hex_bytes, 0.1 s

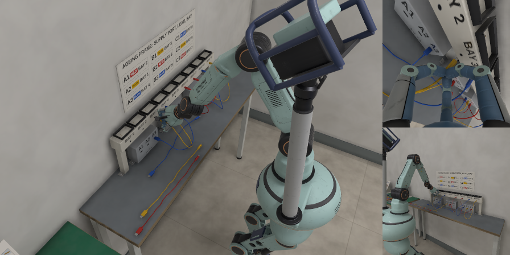R -126 1002 1094, -52 73 44, 15 -43 89, 0, tips 0 -9 133, 5 3 131, -7 6 134. Base. Camera 1178, 0 69 72, 100 0 0

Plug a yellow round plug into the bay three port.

81A81581E7F47DA808FFF800800800800800800800800800800800800
